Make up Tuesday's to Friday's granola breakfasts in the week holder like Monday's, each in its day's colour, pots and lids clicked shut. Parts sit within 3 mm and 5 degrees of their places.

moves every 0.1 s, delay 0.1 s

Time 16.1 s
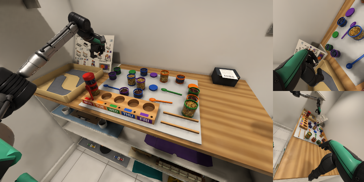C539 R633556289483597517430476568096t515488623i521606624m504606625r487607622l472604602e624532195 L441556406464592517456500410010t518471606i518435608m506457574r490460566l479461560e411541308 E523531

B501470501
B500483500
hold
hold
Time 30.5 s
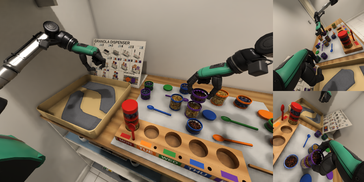C539 R563573332500600500422500562048t515515624i523579625m504578625r490542557l478541551e612525241 L454556365524597499403524504010t518471606i518435608m506457574r490460566l479461560e395545296 E523531

Rr500502499l500501499
hold
R500501499
R499507500
R499515500
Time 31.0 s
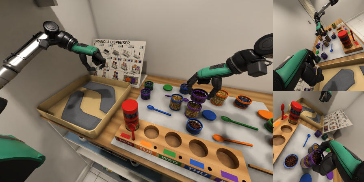C538 R563574332500600500422500562048t515515624i523579625m504578625r490543556l478542550e612526241 L454556365524597499403524504010t518471606i518435608m506457574r490460566l479461560e395545296 E523531

R499519500
R500518500
R500515500
R500512500
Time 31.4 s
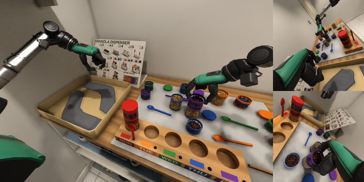C539 R562582332500600500422500562048t515515624i523579625m504578625r490543556l478542550e612530241 L454556365524597499403524504010t518471606i518435608m506457574r490460566l479461560e395545296 E523531

R500512500
R500513500e500502500
R500516499
R500520499
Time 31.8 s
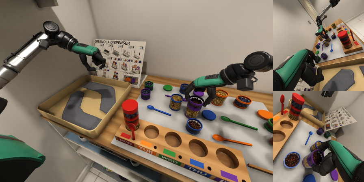C538 R563584333500600501422499563048t515515624i523578625m504578625r490543556l478542550e612530242 L454556365525597500403524504010t518471606i518435608m506457574r490460566l479461560e395545297 E523531

R501520500
hold
R501513499
R501507499
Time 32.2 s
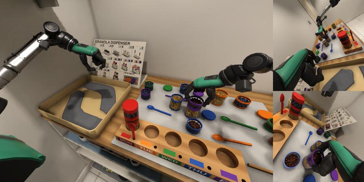C538 R563584333500600501422499563048t514514624i523578625m504577624r490543556l478542550e612530243 L454557365525597500403524504010t518471606i518435608m506457574r490460566l479461560e395545297 E523531

R501500499
R501494499
R501490499
R500488499
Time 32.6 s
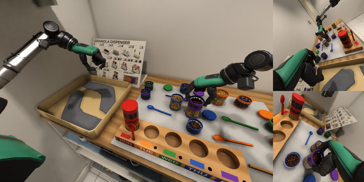C539 R562582332500600500422500562048t514514624i523578625m504577624r490543556l478542550e612530241 L454556365524597499403524504010t518471606i518435608m506457574r490460566l479461560e395544296 E523531

R500492499
hold
hold
R500499500
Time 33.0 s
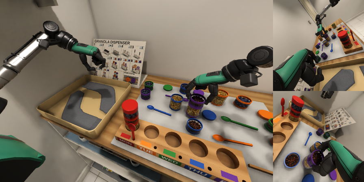C539 R563580332500600500422500562048t514514624i523578625m504577624r490543556l478542550e612529241 L454556365524597499403524504010t518471606i518435608m506457574r490460566l479461560e395545296 E523531

hold
R499497500
R500489499
R500479497500499500500e500489497
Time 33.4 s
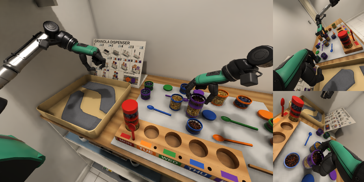C539 R562579332500600500422500562048t514514624i523578625m504577624r490543556l478542550e612529241 L454556365524597499403524504010t518471606i518435608m506457574r490460566l479461560e395545296 E523531

R502466489500497500500
R503459478500495500500
R505464463500493500500
R507476450500492500500e517494462
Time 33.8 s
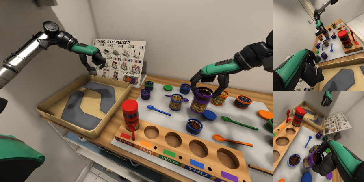C539 R563566326500600501419500559048t514514624i523578625m504577624r490543556l478542550e613524238 L454557365524597499403524504010t518471606i518435608m506457574r490460566l479461560e395545296 E523531

R509490443500491500500
R510500441499491500500
R509508441499492500500
R508510444499492500500
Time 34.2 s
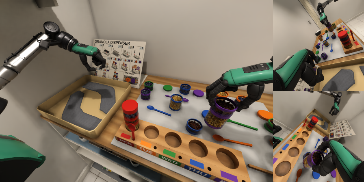C538 R566563303500600501413500549048t514514624i523578625m504577624r490543556l478542550e620525221 L454557365524597499403524504010t518471606i518435608m506457574r490460566l479461560e395545296 E523531

R507512450499493500500
R506514460499495500500
R504514473499497500500
R503513485
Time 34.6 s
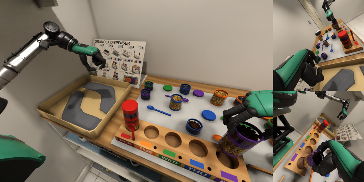C538 R569568285500600501409500541048t514514624i523578625m504577624r490543556l478542550e623530203 L454557365524597499403524504010t518471606i518435608m506457574r490460566l479461560e395545296 E523531

R501508494
hold
hold
hold
R499505501499500501500
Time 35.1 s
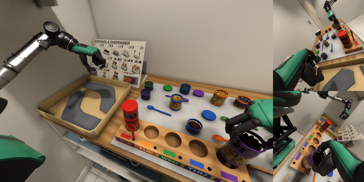C538 R569571282500600500409500541048t514514624i523578625m504577624r490543556l478542550e623532199 L454557365524597499403524504010t518471606i518435608m506457574r490460566l479461560e395545296 E523531

R499511501498500502500
R500514501498500502500
R500512501
R500509500
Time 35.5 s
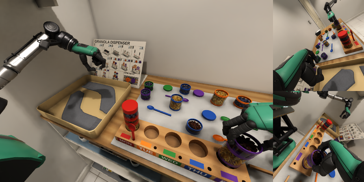C538 R569575282498600498409499540048t514514624i523578625m504577624r490543556l478542550e623533199 L454557365524597499403524504010t518471606i518435608m506457574r490460566l479461560e395545296 E523531

R500507499e500498500
hold
hold
R500499500
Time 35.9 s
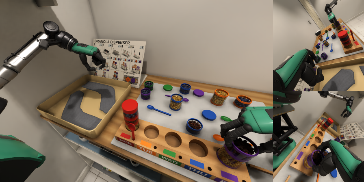C539 R569578282498600498409499540048t514514624i523578625m504577624r490543556l478542550e623532199 L454556365524597499403524504010t518471606i518435608m506457574r490460566l479461560e395544296 E523531

hold
R500500500
R499504500
R499509500
R500511500
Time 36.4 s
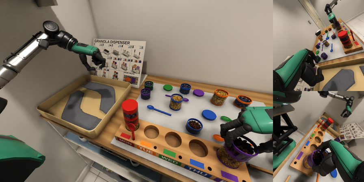C539 R569578283498600498409499541048t514514624i523578625m504577624r490543556l478542550e623533199 L454556365524597499403524504010t518471606i518435608m506457574r490460566l479461560e395545296 E523531

R500510500
R500506500
R500502499
hold
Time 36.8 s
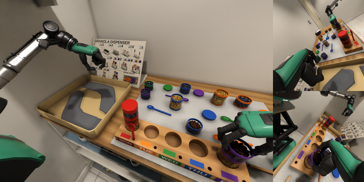C539 R569582283498600498409499540048t514514624i523578625m504577624r490543556l478542550e623534199 L454556365524597499403524504010t518471606i518435608m506457574r490460566l479461560e395545296 E523531

hold
E498500
E481500
E452500
E417500
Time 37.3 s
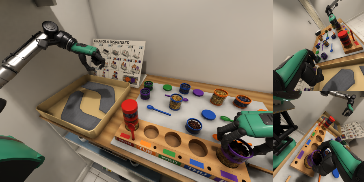C539 R567582285498600498407499538048t514514624i523578625m504577624r490543556l478542550e624534203 L449556363524597500403524501010t518471606i518435608m506457574r490460566l479461560e393544293 E521531

E391500
E383500
E396500
E427500
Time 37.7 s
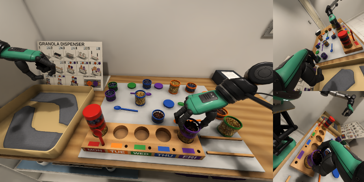C539 R538582307499600498400499497048t514514624i523578625m504577624r490543556l478542550e623533255 L399556331522597510411524461010t518471606i518435608m506457574r490460566l479461560e375544243 E497531

hold
hold
Rt507552479i498472493
hold
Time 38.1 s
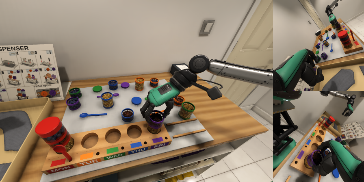C539 R522582313499600497402499478048t514514624i523578625m504577624r490543556l478542550e616533278 L381556310520597514420524445010t518471606i518435608m506457574r490460566l479461560e374544219 E486531

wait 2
Rt506548482i498475494m501477492
R500501500500501500500t502523496i499488499m501489498
R500501500500502500500t499500500i499500500m499500500
Rt500499500i500501500m499501500
R501501500500502500500t500499500i500502500m499501500
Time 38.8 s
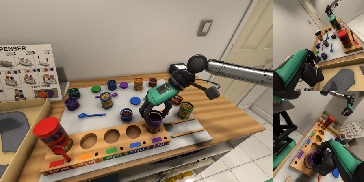C539 R522582313499600498402499479052t514512624i523579625m504579625r490543556l478542550e616534278 L381556310520597514420524445010t518471606i518435608m506457574r490460566l479461560e374544219 E486531

R501499500t501499500i500502500m500502500
R500491500t501497500i500503500m500503500
R501481502t501491500i500509500m501510500r500498503l500498504
R509476515500502500500t500492500i500510500m502511500r500499503l500499503
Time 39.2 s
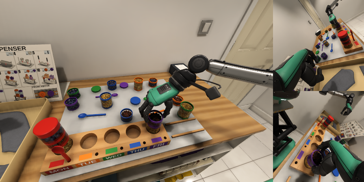C539 R522580313499600497402499481057t515510624i524583625m504582625r490543556l478542550e616533278 L381556309520597514420524445010t518471606i518435608m506457574r490460566l479461560e374544219 E486531

R518477530500504500500t500496500i500506500m502507500r500498506l501498506
R526485542500507499500i500501500m501501500r500499503l501499503
R529493548501510499500t500501500i500498500m500498500l500500502
R530500551501512499500i500498500r500498503l500500502
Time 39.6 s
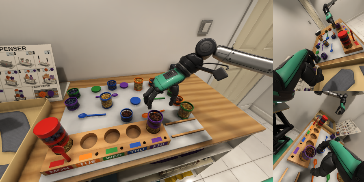C539 R529572323499600498401499486072t515504624i524591625m506591625r490541561l478540556e616532278 L381556310520597514420524445010t518471606i518435608m506457574r490460566l479461560e374544219 E486531

R530503551501512500500t500501500e496497506
R530505551501512500500r500499503
R530505551501512499500r500500502l501500502
R530508550501512499500
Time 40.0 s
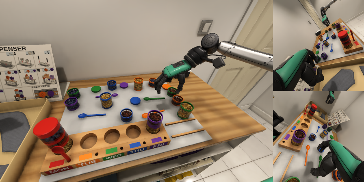C539 R543574346499600498400499505069t515505624i524589625m506589625r490539564l478539558e613532282 L381556310520597514420524445010t518471606i518435608m506457574r490460566l479461560e374544219 E486531

R530510550501512499500r500501501
R530515548501512499500r500501501
R527519545502512499500
R522523537502509499500e486503514
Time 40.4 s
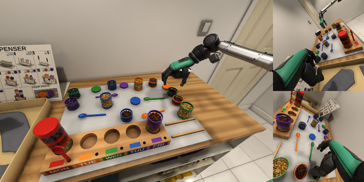C539 R555578366499600498402500521069t515505624i524589625m506589625r490540566l479540559e607533288 L381556310520597514420524445010t518471606i518435608m506457574r490460566l479461560e374544219 E486531

R516526528501506499500
R509523516
R504518507501501500500
R501509502
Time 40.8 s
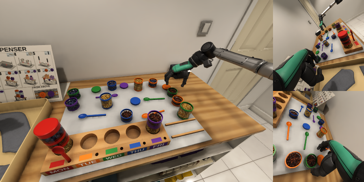C539 R561588376500600499404500528069t515505624i524589625m506589625r490540566l479540559e603536292 L380557310520597514420524445010t518471606i518435608m506457574r490460566l479461560e374544219 E486531

hold
hold
hold
R499506499
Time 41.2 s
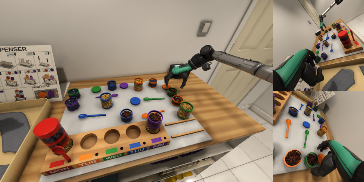C539 R561590377500600500404500529069t515505624i524589625m506589625r490540566l479540559e603536293 L380557310520597514420524445010t518471606i518435608m506457574r490460566l479461560e374544219 E486531

R499513498
R499520497
R500521498
R500518499
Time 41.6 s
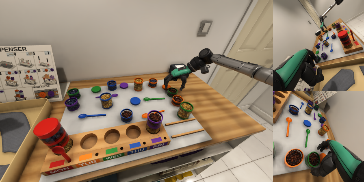C539 R561596376500600500404500529069t515505624i524589625m506589625r490540566l479540559e603538292 L380557310520597514420524445010t518471606i518435608m506457574r490460566l479461560e374544219 E486531

R500512499
R499506499
hold
R500500500
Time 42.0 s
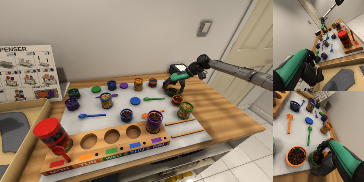C539 R561600376500600500404500529069t515505624i524589625m506589625r490540566l479540559e603540292 L380557310520597514420524445010t518471606i518435608m506457574r490460566l479461560e374544219 E486531

hold
Rt500504500i500497500m500497500
R500500500500501500500t500510500i500491500m500492500
Rt500513500i500488500m500488500
R500499500500502500500t500513500i500488500m500488500
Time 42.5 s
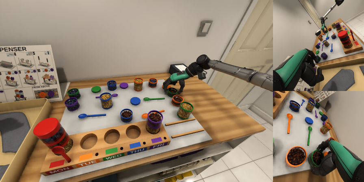C539 R561600376500600500404500529054t515513624i524581625m506582625r490540566l479540559e603540292 L380557310520597514420524445010t518471606i518435608m506457574r490460566l479461560e374544219 E486531

R500499500500502500500t500499500i500499500
R500499500500502500500t501519497i499492499m500493498r500500499l500500499
R501498499t504540489i498483496m500485495r500500497l500500497
R501490499t506554479i498475494m500478492
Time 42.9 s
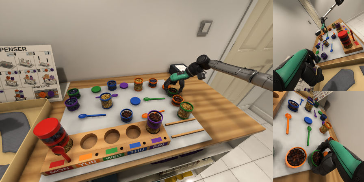C539 R561600376500600500405500532050t515514624i524579625m506579625r490540565l479540558e604539292 L380557310520597514420524445010t518471606i518435608m506457574r490460566l479461560e374544219 E486531

R500478499t505551480m500477492r500500497e502489499
R500462497t506552479i497471493m500474491r500500497l501501498
R500451493m499473491l501501498
R502446484500499500500r500500497l501501498
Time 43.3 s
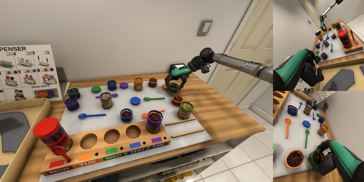C539 R561589375500600500405500532048t515515624i525579625m507579625r490540562l479540556e605536291 L381556310520597514420524445010t518471606i518435608m506457574r490460566l479461560e374544219 E486531

R503449474t506552478r500500497l500500498
R505460461
R506473451m500474491r500501497l500500498
R506486444499499500500
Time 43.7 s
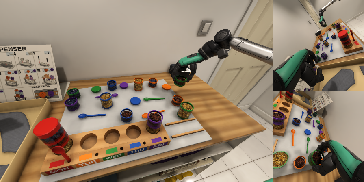C539 R562570360500600501405500531048t515515624i524579625m505579625r490540558l479541553e615532278 L380556310520597514420524445010t518471606i518435608m506457574r490460566l479461560e374544219 E486531

R506497443
R505504449r499501499l500501499
R504508458499499500500
R503511473
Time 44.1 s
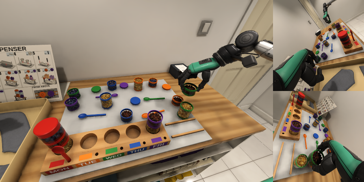C539 R564570339501600501405500530048t515515624i525579625m506579625r490542557l478542552e624536262 L380556310520597514420524445010t518471606i518435608m506457574r490460566l479461560e374544219 E486531

R502512485499499501500r500502499
R501508494
hold
hold
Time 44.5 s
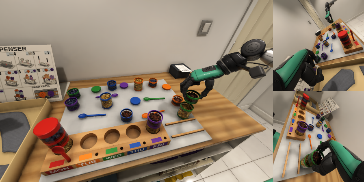C539 R565573335500600500404500529048t515515624i525579625m506579625r490543556l478542551e625537258 L381556310520597514420524445010t518471606i518435608m506457574r490460566l479461560e374544219 E486531

R499507500
R499515500499500500500
R499520500
R499519499499500500500
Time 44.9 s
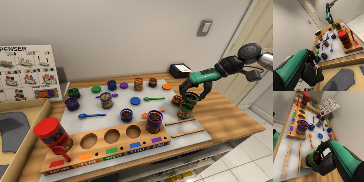C539 R564578335500600499404500529048t515515624i525579625m506579625r490543556l478542551e625537258 L380556310520597514420524445010t518471606i518435608m506457574r490460566l479461560e374544219 E486531

R500515499
R500511500
R500510500
R500511500
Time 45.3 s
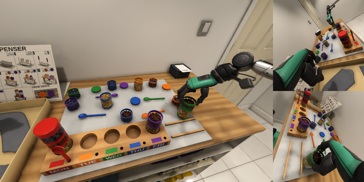C539 R564583335500600499404500529048t515515624i525579625m506579625r490543556l478542551e625538258 L380556310520597514420524445010t518471606i518435608m506457574r490460566l479461560e374544219 E486531

R501514499
R501518499
R501517500
R501515500
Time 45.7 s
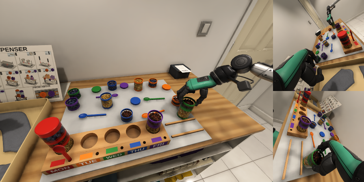C539 R564584336499600500404499530048t514515624i525578625m506578625r490543556l478542551e625538259 L381557310520597515420525445010t518471606i518435608m506457574r490460566l479461560e375545220 E486531

R501508500
R501500500
R501494500
R500489500
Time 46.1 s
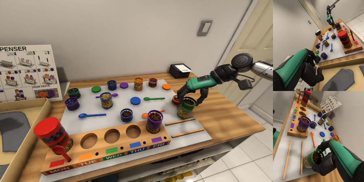C539 R564583335500600498404500529048t515515624i525578625m506579625r490543556l478542551e625537257 L381556310520597514420524445010t518471606i518435608m506457574r490460566l479461560e374544219 E486531

R500489499
hold
hold
hold
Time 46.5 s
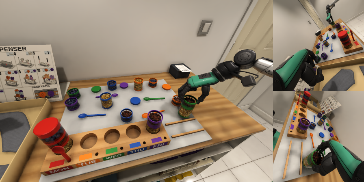C539 R564581335500600499404500529048t515515624i525578625m506579625r490543556l478542551e625537258 L381556310520597514420524445010t518471606i518435608m506457574r490460566l479461560e374544219 E486531

hold
hold
hold
R499490500
R498479499
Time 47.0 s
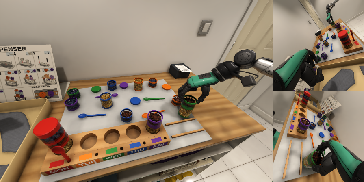C539 R564581335500600499404500529048t515515624i525578625m506579625r490543556l478542551e625537258 L380556310520597514420524445010t518471606i518435608m506457574r490460566l479461560e374544219 E486531

R495464498500499500500
R490455496500498500500
R481451492500497500500
R471454488500496500500
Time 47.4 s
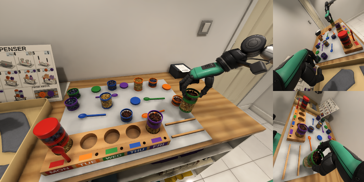C539 R561566334500600499404500528048t515515624i525578625m506579625r490543556l478542551e624535261 L380556310520597514420524445010t518471606i518435608m506457574r490460566l479461560e374544219 E486531

R462462484500495500500
R456470482500495500500
R451480479500496500500
R448488478500496500500
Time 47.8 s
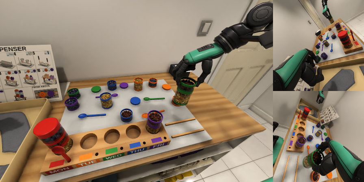C539 R548552329500600499402500522048t515515624i525578625m506579625r490543556l478542551e622533267 L380556310520597514420524445010t518471606i518435608m506457574r490460566l479461560e374544219 E486531

R447494478500496500500e487489522 Le500500500
R447497478500496501500e484488524
R447498478500496501500e481487525
R447500478500495501500
